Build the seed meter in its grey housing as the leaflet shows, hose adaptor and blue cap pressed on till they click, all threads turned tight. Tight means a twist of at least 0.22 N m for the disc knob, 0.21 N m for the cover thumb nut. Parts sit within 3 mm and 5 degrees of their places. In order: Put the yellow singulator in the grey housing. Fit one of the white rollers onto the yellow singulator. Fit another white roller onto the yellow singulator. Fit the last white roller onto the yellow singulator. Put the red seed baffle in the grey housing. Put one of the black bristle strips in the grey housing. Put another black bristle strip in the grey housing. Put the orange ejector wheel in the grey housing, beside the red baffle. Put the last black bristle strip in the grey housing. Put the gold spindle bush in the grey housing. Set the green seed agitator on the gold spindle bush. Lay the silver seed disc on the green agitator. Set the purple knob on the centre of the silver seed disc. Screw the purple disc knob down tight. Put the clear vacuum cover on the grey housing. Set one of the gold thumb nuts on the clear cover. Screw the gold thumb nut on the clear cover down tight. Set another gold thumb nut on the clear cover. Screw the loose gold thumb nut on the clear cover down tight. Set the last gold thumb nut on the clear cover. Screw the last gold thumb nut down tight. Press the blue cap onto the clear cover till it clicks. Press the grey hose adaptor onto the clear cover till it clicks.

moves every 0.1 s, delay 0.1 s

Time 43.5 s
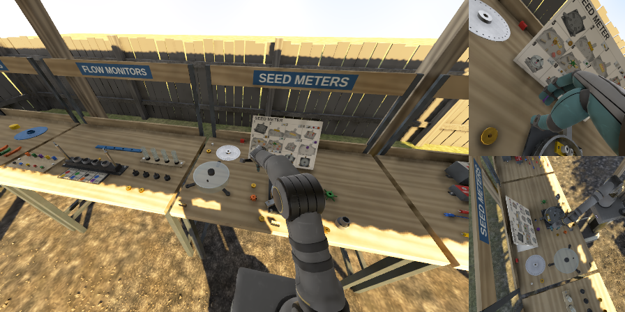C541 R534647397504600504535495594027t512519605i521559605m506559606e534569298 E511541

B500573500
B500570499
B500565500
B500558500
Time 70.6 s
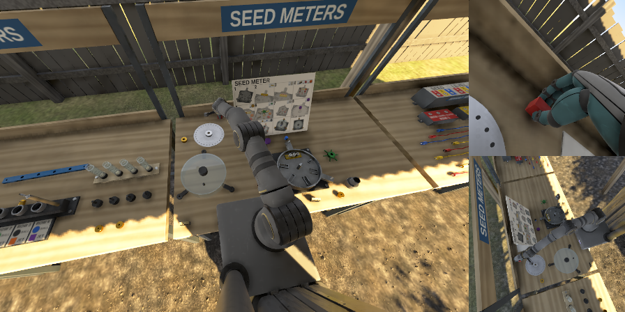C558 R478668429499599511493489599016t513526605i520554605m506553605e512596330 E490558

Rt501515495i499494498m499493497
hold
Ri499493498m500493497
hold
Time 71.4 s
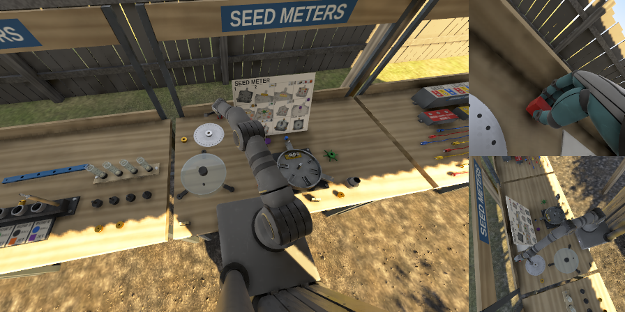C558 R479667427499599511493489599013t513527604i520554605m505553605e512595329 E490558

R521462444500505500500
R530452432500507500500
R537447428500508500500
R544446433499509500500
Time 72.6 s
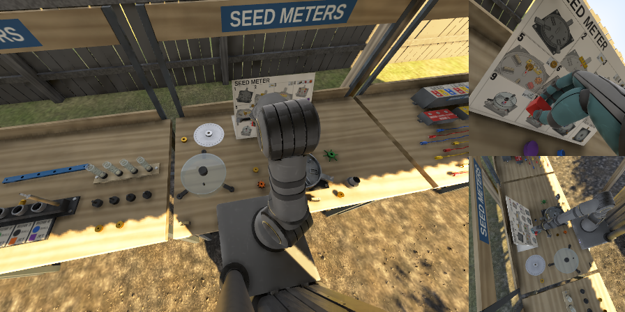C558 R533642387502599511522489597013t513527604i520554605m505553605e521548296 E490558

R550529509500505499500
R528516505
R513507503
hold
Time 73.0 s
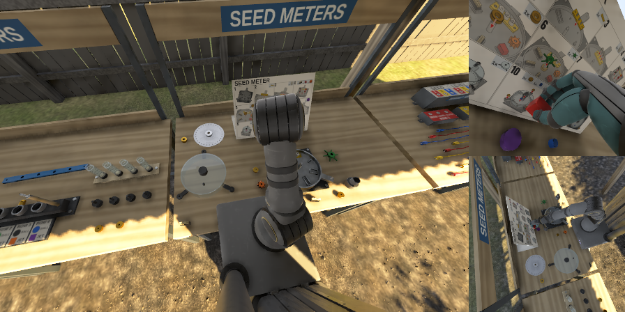C558 R546650389503599511526489596013t513527604i520554605m505553605e521553304 E490558

Rt500513496
hold
hold
hold
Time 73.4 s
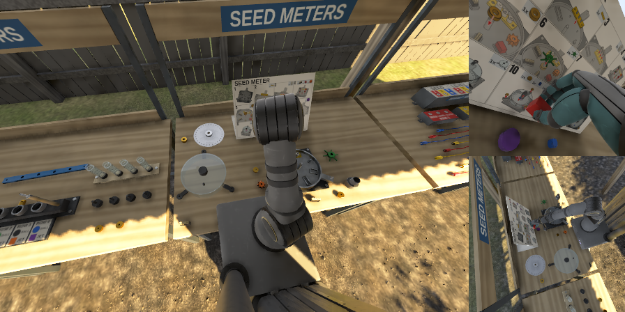C558 R546650389503599511526489596013t513527604i520554605m505553605e521553305 E490558

hold
B498499500
B496497500
B495497500
hold
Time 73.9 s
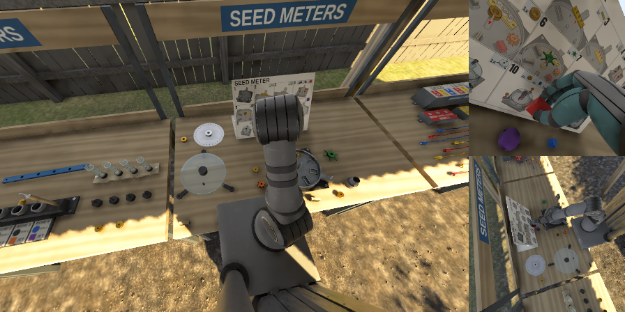C558 R546650389503599511526489596013t513527604i520554605m505553605e521553304 E490558

hold
B499500500
hold
B499499500
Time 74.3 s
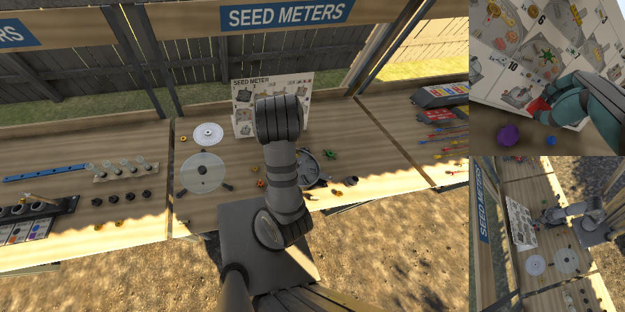C558 R546650389503599511526489596013t513527604i520554605m505553605e521553304 E490558

B499499500
B498498500
B497499500
B497498500
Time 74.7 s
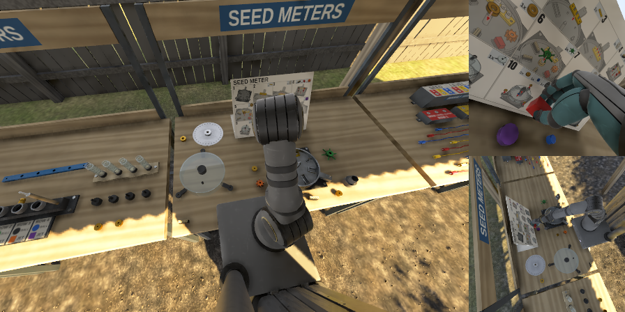C558 R546650389503599511526489596013t513527604i520554605m505553605e521553304 E490558

B497499500
B497498500
B497498500
B497497500
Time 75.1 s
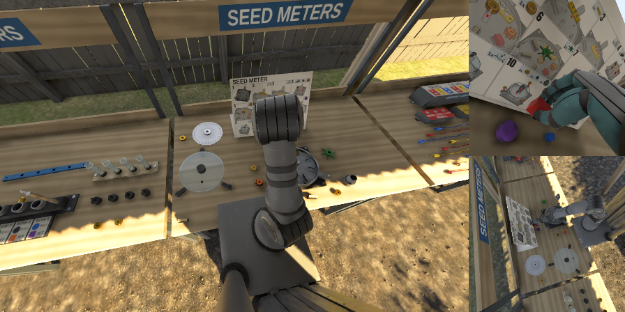C558 R546650389503599511526489596013t513527604i520554605m505553605e521553304 E490558

B496498500
B496498500
B496498500
B496497500
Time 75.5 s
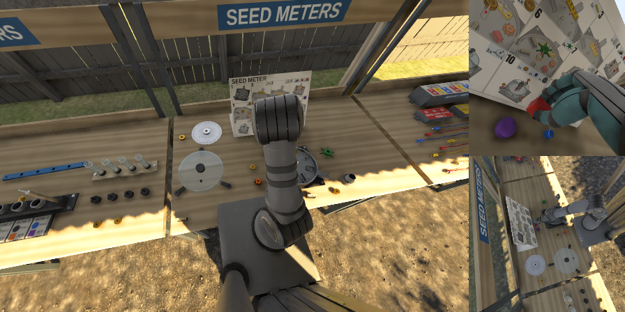C558 R546650389503599511526489596013t513527604i520554605m505553605e521553304 E490558

B495497500
B495497500
B495497500
B495497500
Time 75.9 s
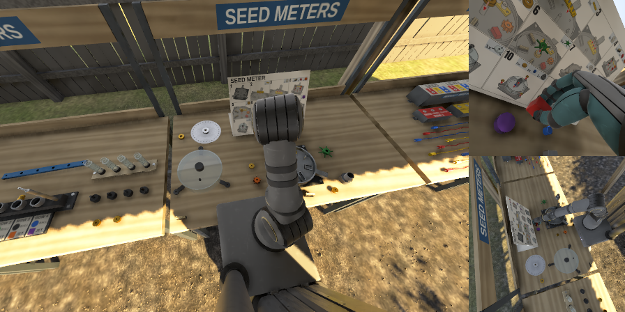C558 R546650389503599511526489596013t513527604i520554605m505553605e521553304 E490558

B495497500
B495497500
B495497500
B494497500
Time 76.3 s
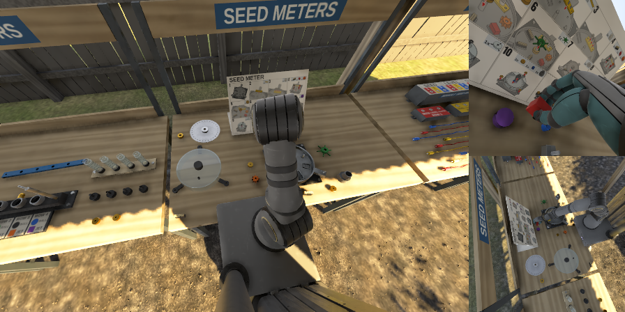C558 R546650389503599511526489596013t513527604i520554605m505553605e521553304 E490558

B495497500
B495497500
B495497500
B495497500
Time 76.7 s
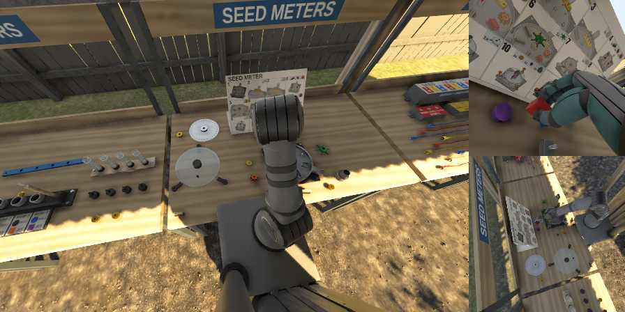C558 R546650389503599511526489596013t513527604i520554605m505553605e521553305 E490558

B495497500
B495497500
B495497500
B496497500
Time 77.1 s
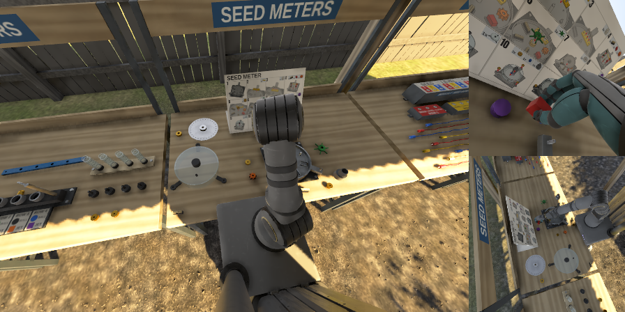C558 R546650389503599511526489596013t513527604i520554605m505553605e521553304 E490558

B496497500
B496498500
B496498500
B497498500
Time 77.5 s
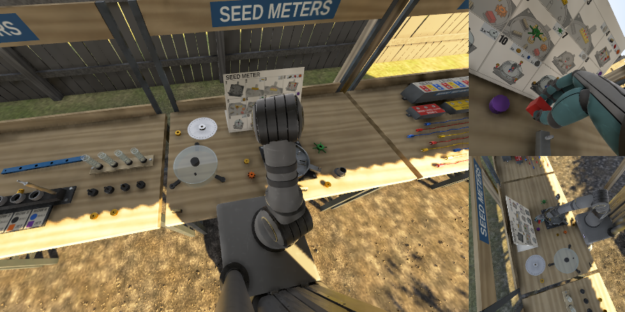C558 R546650389503599511526489596013t513527604i520554605m505553605e521553304 E490558

B497498500
B497498500
hold
B498499500
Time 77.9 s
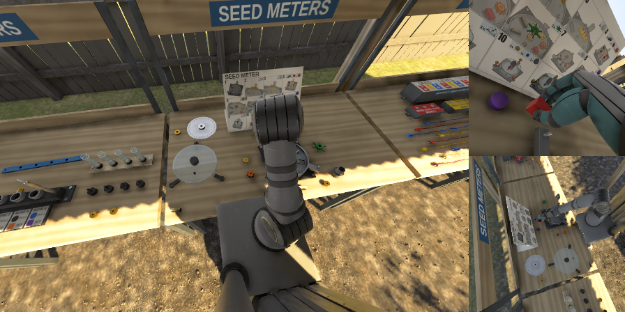C558 R546650389503599511526489596013t513527604i520554605m505553605e521553304 E490558

B498499500
hold
B499499500
hold
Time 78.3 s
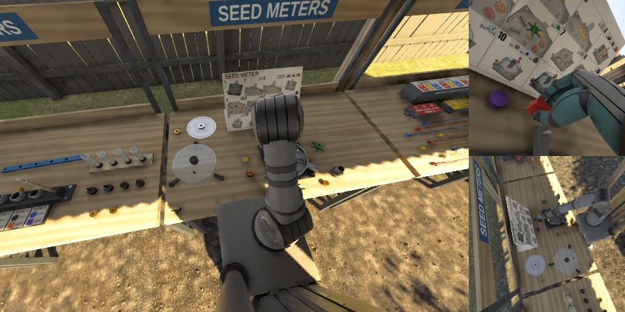C558 R546650389503599511526489596013t513527604i520554605m505553605e521553305 E490558

B499499500
B498499500
B492496500
B482490500
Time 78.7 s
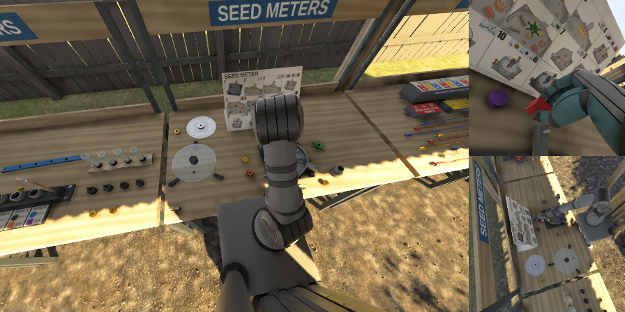C558 R546650389503599511526489596013t513527604i520554605m505553605e521553304 E490558

B469481500
B458474500
B449469500
B444467500
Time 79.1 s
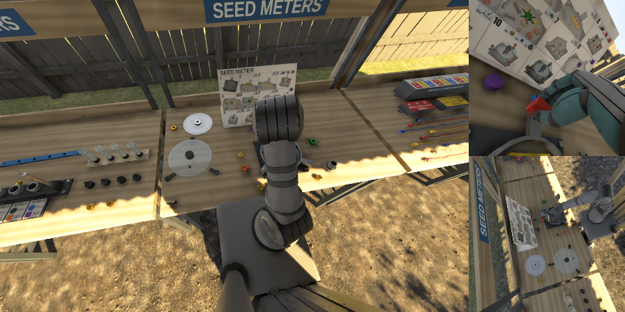C558 R546650389503599511526489596013t513527604i520554605m505553605e523553302 E490558

B442465500
B444466500
B448468500
B456473501
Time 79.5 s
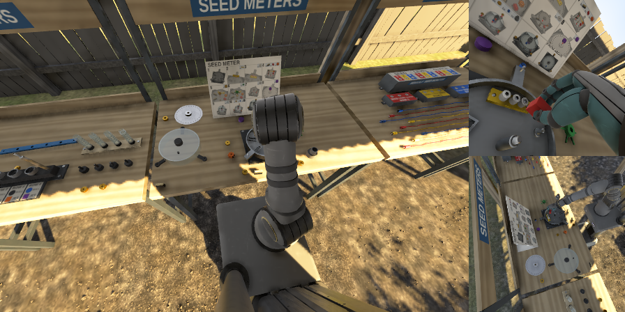C558 R546650389503599511526488596013t513527604i520554605m505553605e522553303 E490558

B466479501
B478487500
hold
hold
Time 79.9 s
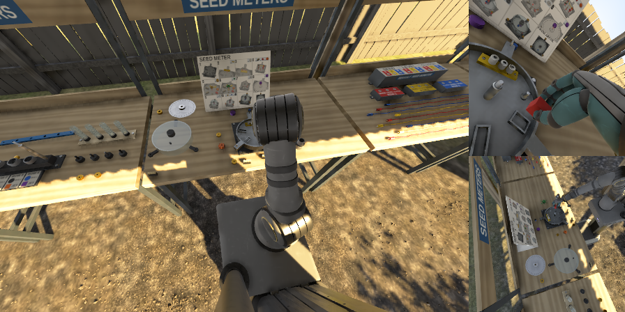C558 R546650390503599511526488596013t513527604i520554605m505553605e520553305 E490558

hold
hold
hold
hold
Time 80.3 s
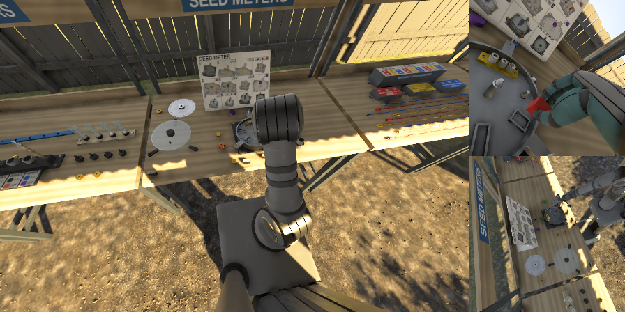C558 R546650389503599511526489596013t513527604i520554605m505553605e521553304 E490558

hold
Re505501496
R500499500e509503493
Re514505490
Re518506488
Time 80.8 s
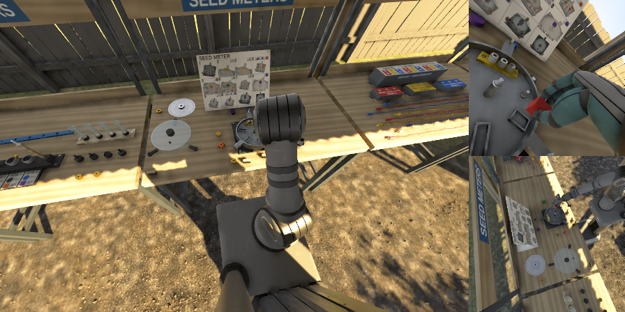C558 R546649389503599511526489596013t513527604i520554605m505553605e522552304 E490558

Re522509486
Re525511484
Re525514483
R501498501e522516483
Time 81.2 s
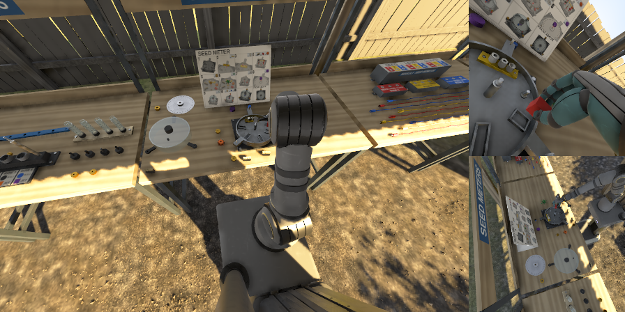C558 R546641389503599511526489596013t513527604i520554605m505553605e531549298 E490558

Re517518484
Re512519485
Re509520486
Re506521486
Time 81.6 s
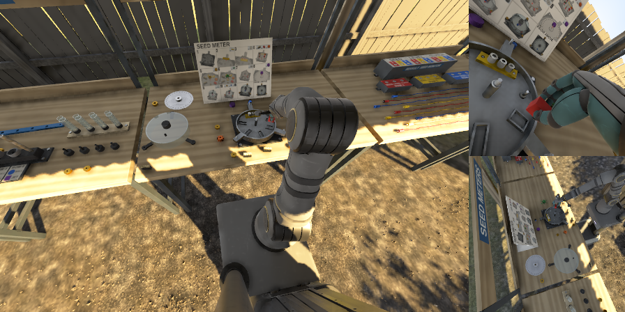C558 R546632389503599511526489596013t513527604i520554605m505553605e535546292 E490558

Rt501512497i499493498e504520488
R500500500e502518490
Re501515492
R500501500e500512494
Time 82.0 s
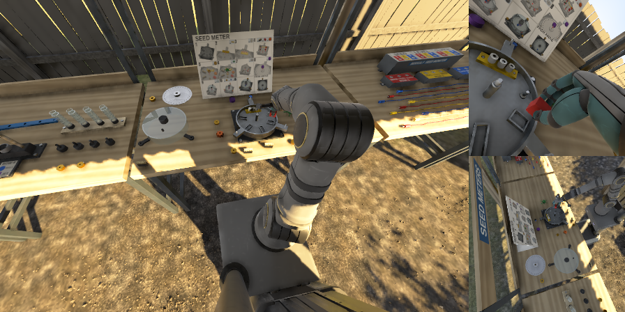C558 R546625389503599511526489596013t513527605i520553605m505553605e536544289 E490558

Re500509496
hold
hold
hold
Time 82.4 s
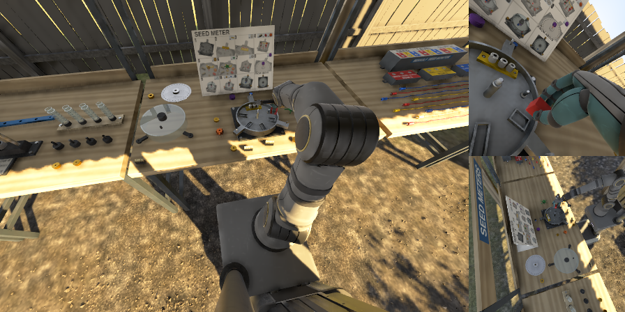C558 R546621389503599511526489596013t513527605i519553605m505552605e536544288 E490558

hold
R501503500
R500506500
R500512499
R500515499
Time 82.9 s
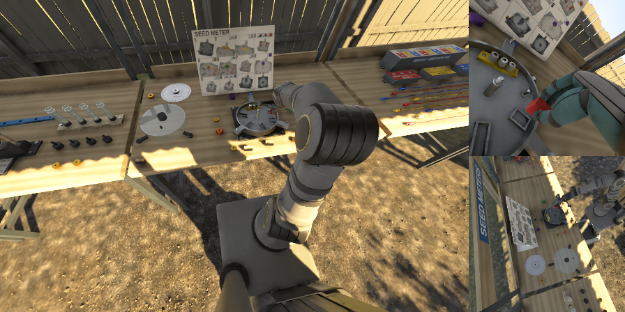C558 R546622389503599511526489596013t513527605i519553605m505552605e536544288 E490558

R500513499
hold
hold
hold
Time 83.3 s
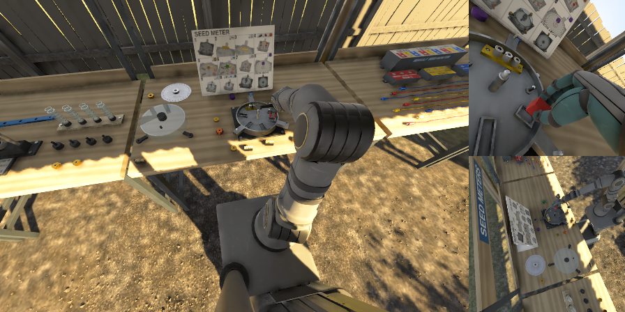C558 R546626389503599511526489596013t513527605i519553605m505552605e536544289 E490558

R500503502499497501500
R501507503497495501500
R500510505490496497500
R499511506483498493500
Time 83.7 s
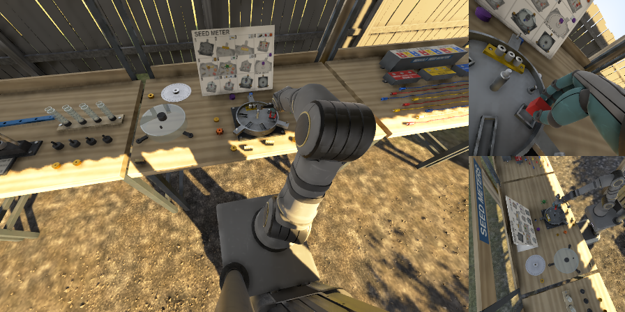C558 R546628389502600507522493597013t513527605i519553605m505552605e538545292 E490558

R498508505485500492500
R499506503
hold
R500502500
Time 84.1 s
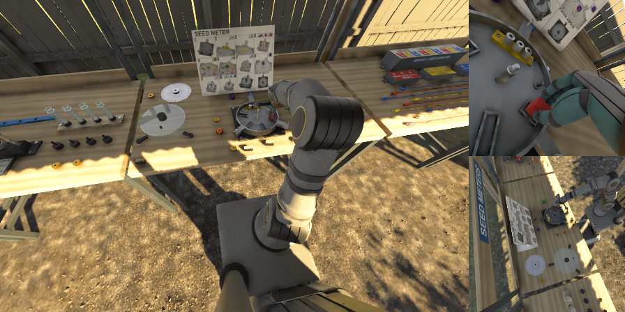C558 R546630390509599494522504597013t513527605i519553605m505552605e538547296 E490558

R499502501
R498503501502500500500t501514495m500494498
R499503500508499499500
R499504497513498499500
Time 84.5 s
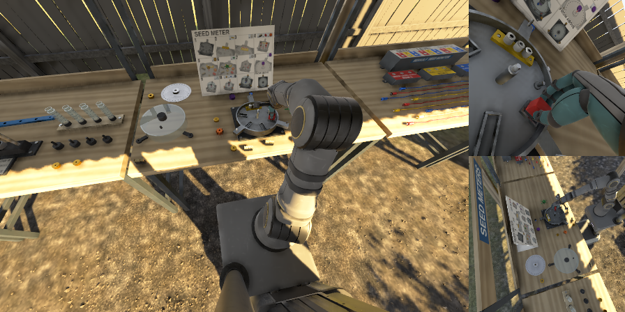C558 R545631390510599497522501598013t512527605i519552605m506552605e537547296 E490558

R500505496513498503500
R501505496509499508500
R503506498504500509500
R504507499502500507500t502513497
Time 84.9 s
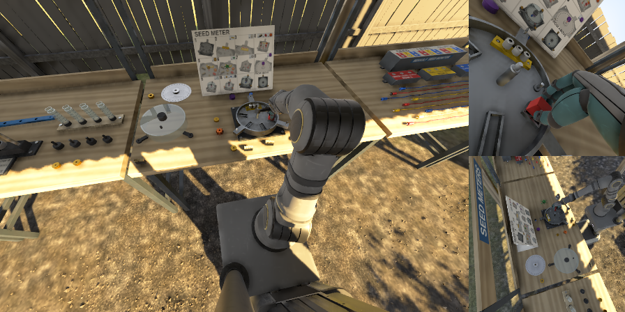C558 R545631390505599509521490597013t512527604i519553605m506553605e536546294 E490558

hold
R502506500
hold
Rt503515495m499495499
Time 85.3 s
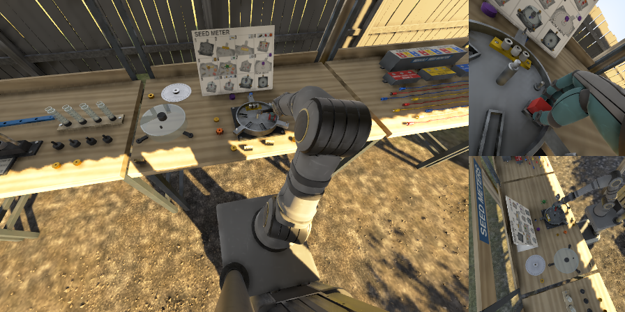C558 R546632390501599511521489597013t512526605i519552605m506552605e538546293 E490558

hold
R501502501
R501497501
R501490501
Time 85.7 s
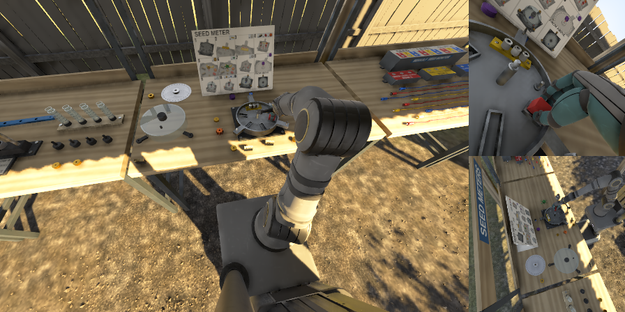C558 R546632390501599510521490597013t512526605i519552605m505552605e538546293 E490558

R501484500
R500481500
R500486500
hold
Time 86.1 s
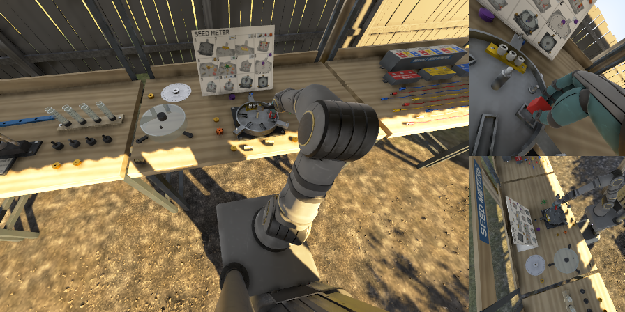C558 R546626389501599510521490597013t513527605i519553605m505553606e539545290 E490558

hold
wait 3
R500500500498501500500
R500500500496501500500
R499499501492501499500t501513496m500494497
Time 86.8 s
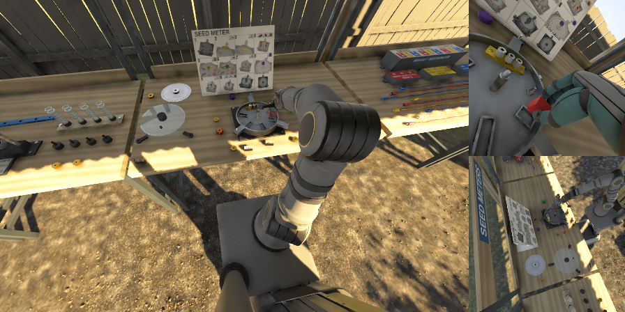C558 R546626389501600510521490597013t513527605i519553605m505553606e539545290 E490558

R499499501489501499500
R499499501489501499500
R500500500492501500500
R500500500496501500500
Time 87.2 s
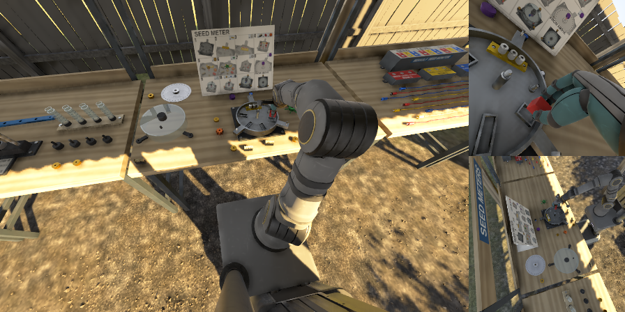C558 R545626389502600497523502597013t513527605i519553605m506552605e540546293 E490558

hold
R500500500499500500500
hold
hold
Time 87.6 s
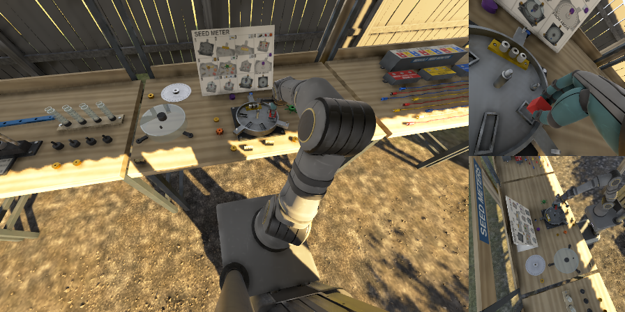C558 R545626389502600495523505597013t513527605i519553605m506552605e540546293 E490558

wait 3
R501500501
R501500502
hold
hold
R500500500
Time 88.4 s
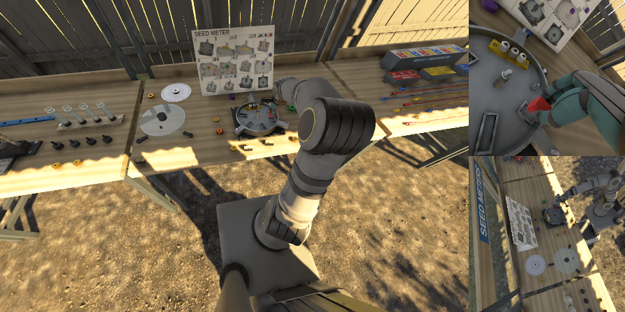C558 R545626389502600495523505597013t513527605i519553605m506552605e540546294 E490558

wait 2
R501503500500500501500
R501506500499500501500
R500510502491500498500
R499510504483501493500
